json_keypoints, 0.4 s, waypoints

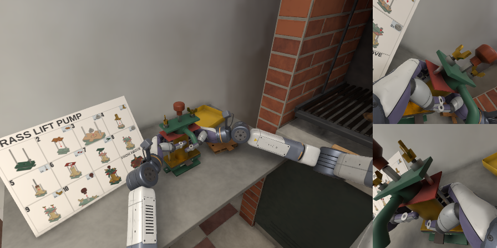R 668 -68 95, 12 93 -34, 99 -13 0, 52, tips 14 14 124, 21 81 126, 3 81 125, -13 77 122, -28 76 109. L 671 -47 133, 0 -99 -11, -100 0 0, 52, tips 14 -13 124, 20 -79 125, 4 -79 126, -12 -79 121, -28 -73 109. Base. Camera 156 277 592, 68 -48 -55, -59 -81 -3
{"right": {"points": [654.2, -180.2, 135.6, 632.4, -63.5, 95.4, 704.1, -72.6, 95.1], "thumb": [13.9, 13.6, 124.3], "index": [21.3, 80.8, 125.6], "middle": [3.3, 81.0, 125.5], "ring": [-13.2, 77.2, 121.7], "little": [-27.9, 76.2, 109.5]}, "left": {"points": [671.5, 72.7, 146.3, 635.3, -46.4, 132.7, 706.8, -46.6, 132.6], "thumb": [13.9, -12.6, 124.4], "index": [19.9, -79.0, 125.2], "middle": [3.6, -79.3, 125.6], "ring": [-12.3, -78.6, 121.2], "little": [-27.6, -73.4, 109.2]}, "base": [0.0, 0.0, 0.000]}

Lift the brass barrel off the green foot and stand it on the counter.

{"right": {"points": [652.0, -179.3, 153.2, 638.4, -63.2, 113.5, 695.3, -70.7, 113.8], "thumb": [19.1, 57.3, 110.2], "index": [20.8, 55.2, 120.4], "middle": [3.9, 66.2, 122.1], "ring": [-12.0, 71.0, 120.8], "little": [-27.8, 76.0, 109.5]}, "left": {"points": [669.7, 72.1, 163.4, 641.0, -47.1, 150.3, 697.7, -47.3, 150.4], "thumb": [20.4, -57.1, 110.3], "index": [20.5, -54.4, 120.1], "middle": [3.9, -63.1, 121.5], "ring": [-11.8, -72.2, 120.3], "little": [-27.5, -73.3, 109.2]}}
